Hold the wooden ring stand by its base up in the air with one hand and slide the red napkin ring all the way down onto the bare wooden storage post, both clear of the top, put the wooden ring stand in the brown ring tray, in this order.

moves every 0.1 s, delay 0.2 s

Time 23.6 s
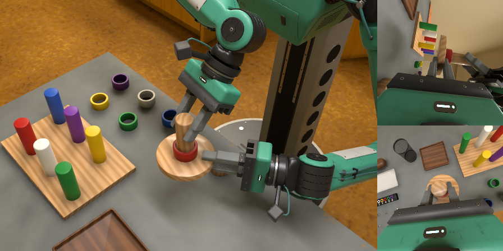C547 R494642382453582468445501583034e465570470 L504660381402501521499400500015e632692416

L500499501500500500500
hold
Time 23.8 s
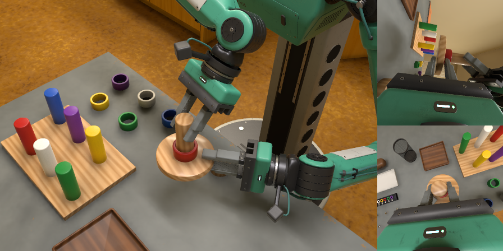C547 R494642382452582468445501583034e465570470 L504660381402500521500400500045e632692416

hold
hold
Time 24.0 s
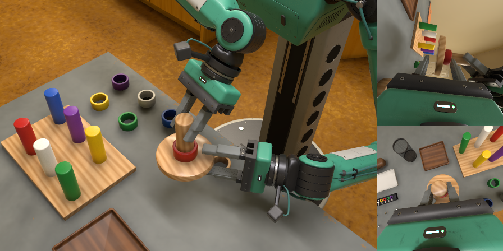C547 R494642382453582468445501583034e465570470 L504660381402501521499400500055e632692416

L504499501
L511499500
L519499498
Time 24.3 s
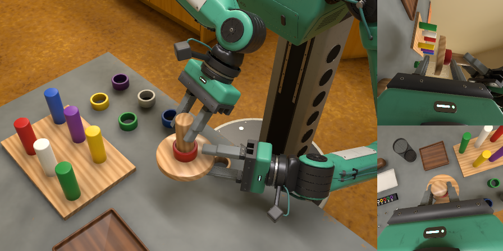C547 R494642382453582468445501583034e465570470 L504660381402500521500400500055e632692417

L528499495
R498499499500499500500 L535499494
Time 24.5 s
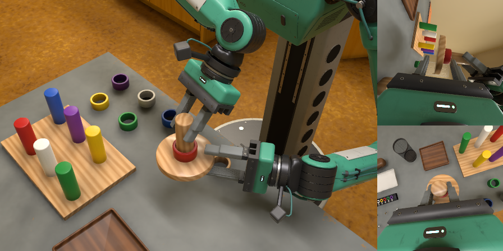C547 R494642382453582468445501583034e465570470 L508660380402501521499400500055e635691418

R492500494500497500500 L539499493
R484502486500493500500 L538498493
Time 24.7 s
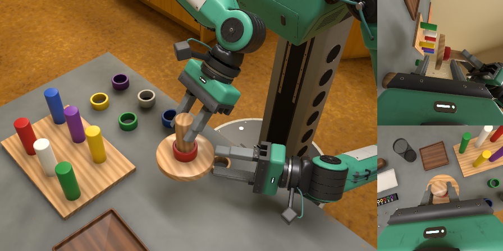C547 R494642382453582468445501583034e465570470 L514660378402501521499400500055e641689420

R475504479500489501500 L533499494
R469506473500487501500 L525499496
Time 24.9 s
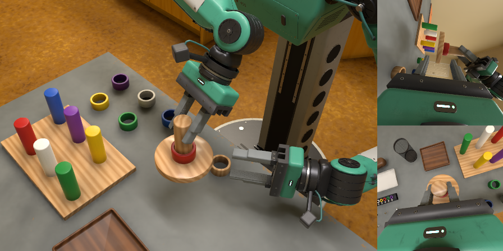C547 R491643380454582466442500581034e463572471 L523660376402501521499400500055e646688423

R466507469500485500500 L516499498
R463507467499484500500 L509499500
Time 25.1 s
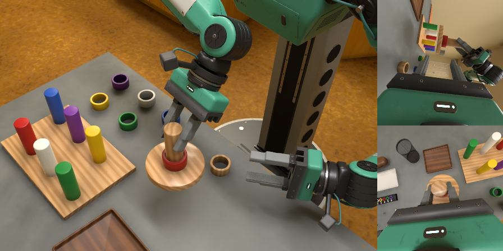C547 R485644374456582463435500576034e461575471 L530660375402501521499400500055e649686426

R462506466499484500500
R464507467499483501500
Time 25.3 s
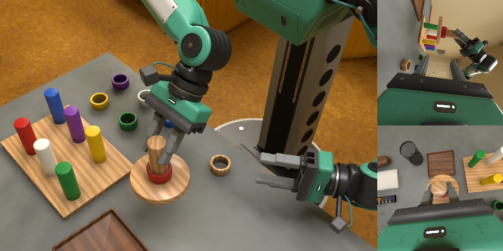C547 R477647367461582458426500568034e458579472 L533660374402500521500400500055e650686427

R465509468499483501500
R468514471500484501500
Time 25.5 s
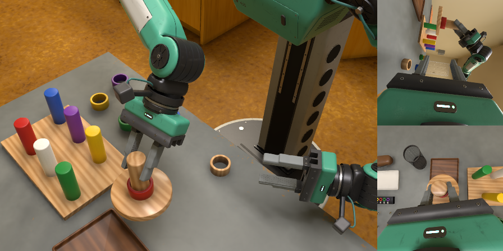C547 R469648359467582454419500558034e457585471 L534660374402500521500400500055e650686427

R474521476500487500500
R481528483499491500500
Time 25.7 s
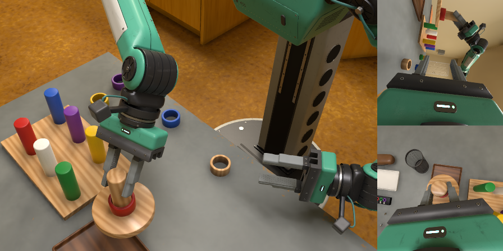C547 R461651352473582450412500547034e458591469 L534660374402500521500400500055e650686427

R488533490
R495530496
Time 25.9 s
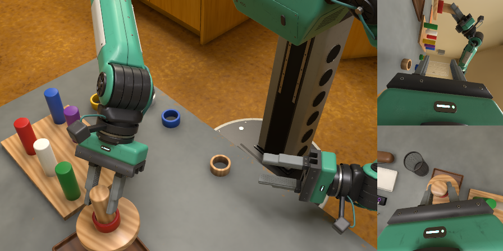C547 R455657347478582448408500539034e459598467 L534660374402500521500400500055e650686427

R499521500 L501498501
R501512501
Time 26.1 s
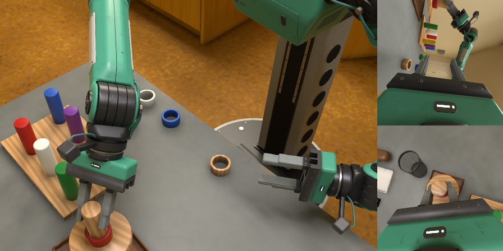C547 R453665345479582447407500537034e461603466 L533660374402500521500400500055e650686427

R501504502500499500500
hold
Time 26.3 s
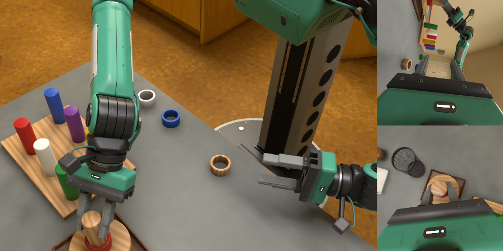C547 R453670345478582447407500537034e462605466 L534660374402500521500400500055e650686427

hold
hold
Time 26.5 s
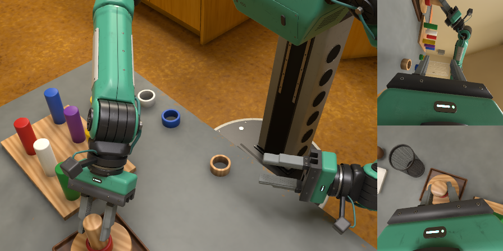C547 R453670345479582447407500537034e462606466 L534660374402500521500400500055e650686427

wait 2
R501497502 L500499501
hold
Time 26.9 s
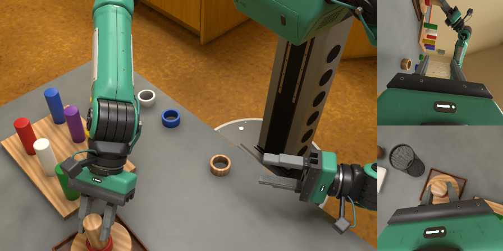C547 R453670345479582447407500536034e462606466 L534660374402500521500400500055e650686427

hold
hold
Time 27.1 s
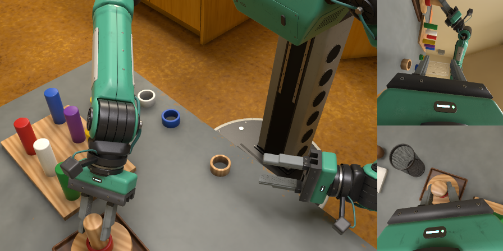C547 R453670345479582447407500536034e462606466 L534660374402500521500400500055e650686427

R500499501
R500501500
R501503500
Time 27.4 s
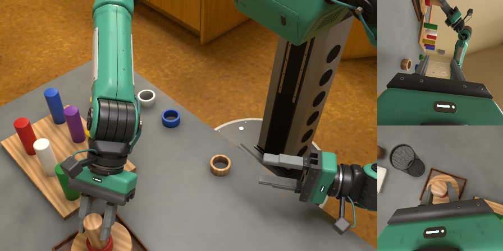C547 R453670345479582447407500536034e462606466 L534660374402500521500400500055e650686427

R501504501
R500504502
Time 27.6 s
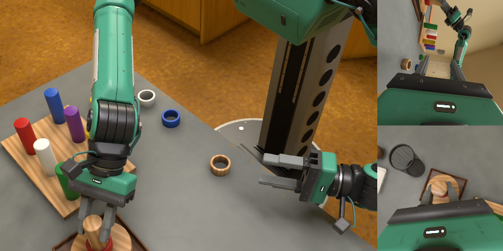C547 R453671344479582447407500536034e463607465 L534660374402500521500400500055e650686427

R500503502
R500503502
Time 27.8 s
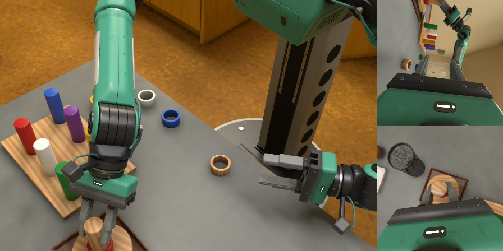C547 R453673344479582447407500536034e463607465 L534660374402500521500400500055e650686427

R500504502
R500504502
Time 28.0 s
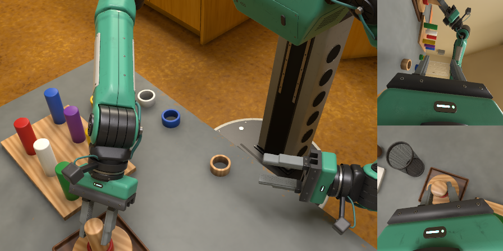C547 R453674344479582447407500536034e463608465 L534660374402500521500400500055e650686427

R500503502
R501503502 L500499501
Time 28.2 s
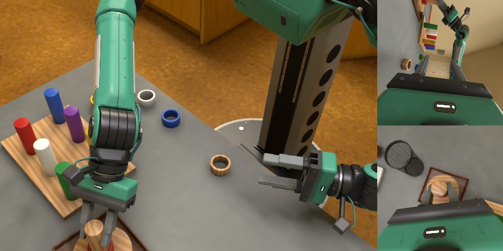C547 R453675344479582447407500536034e463609465 L534660374402500521500400500055e650686427

R501504502
R500499501500500500500
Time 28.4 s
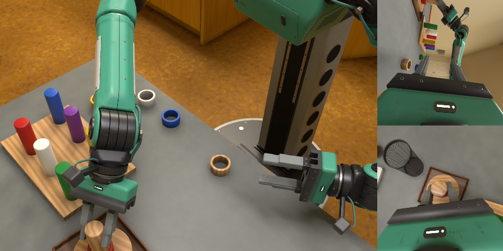C547 R453675344479582446407500537034e463609465 L534660374402500521500400500055e650686427

hold
R500499502
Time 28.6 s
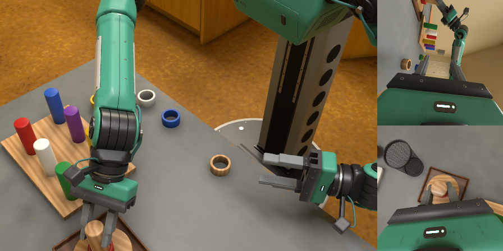C547 R453675344479581446407500537034e463609465 L534660374402500521500400500055e650686427

R501499503
hold
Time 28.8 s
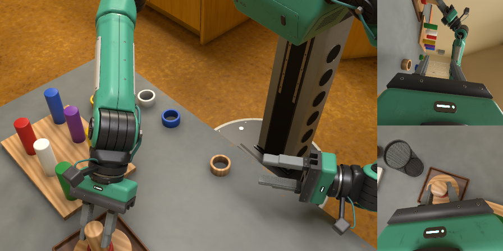C547 R453675344479581446407500537034e463609465 L534660374402500521500400500055e650686426

hold
R501499502501500500540
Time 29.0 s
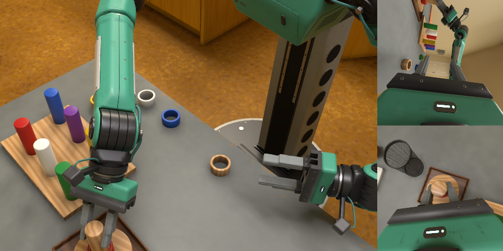C547 R453675344479581446407500537034e463609465 L534660374402500521500400500055e650686427

R501499502501500500540
R501499502501500500539
R500498502
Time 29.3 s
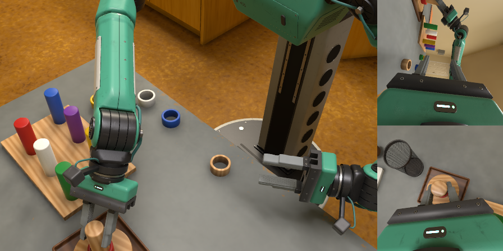C547 R453676344479582446407500537051e463609465 L534660374402500521500400500055e650686427

hold
hold
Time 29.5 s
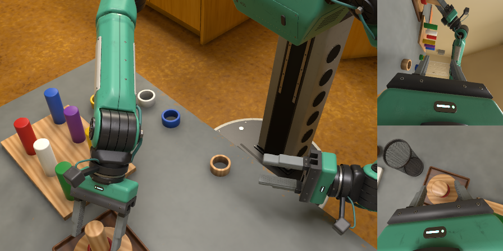C547 R453676344479582447407500537080e463609465 L534660374402500521500400500055e650686427

hold
R501493503
R502484505
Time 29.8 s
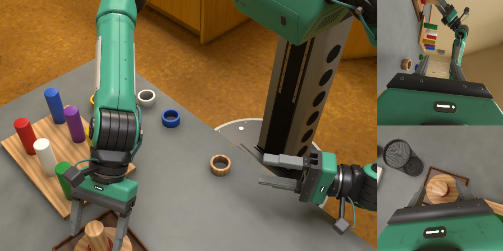C547 R453675344479582447407500537080e463609465 L534660374402500521500400500055e650686427

R502472508
R503462510
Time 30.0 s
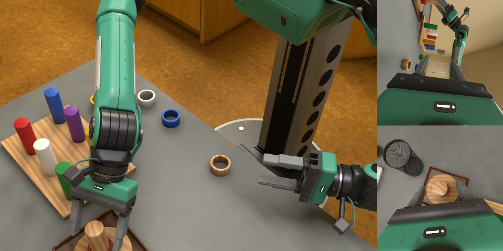C547 R453674345479582447407500537080e462607465 L534660374402500521500400500055e650686427

R504457510
R504459509
